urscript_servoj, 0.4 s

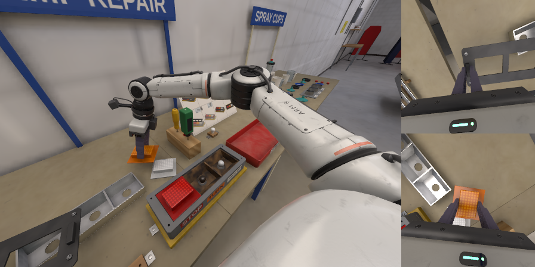R joints 100 21 -104 67 107 -70 -13, 601 -81 87, 12 21 -97, 84 -54 -1, 55. L joints 108 80 -98 99 94 -99 16, 407 469 124, 0 0 -100, -4 -100 0, 11. Torso joints 391. Base. Camera 142 -49 474, 65 -45 -61, -57 -82 0
servoj([1.7524, 0.3597, -1.8222, 1.1762, 1.8654, -1.2271, -0.2247]) # right
rq_move(145) # right
servoj([1.8833, 1.3988, -1.7140, 1.7211, 1.6442, -1.7274, 0.2794]) # left
rq_move(233) # left
set_torso([0.391])
set_base([0.000, 0.000, 0.0000])

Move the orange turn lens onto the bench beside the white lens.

servoj([1.6628, 0.1738, -1.8577, 0.8856, 1.8543, -1.1738, -0.1548]) # right
rq_move(157) # right
servoj([1.8864, 1.3995, -1.7109, 1.7170, 1.6517, -1.7313, 0.2762]) # left
rq_move(255) # left
set_torso([0.390])
set_base([0.000, 0.000, -0.0002])
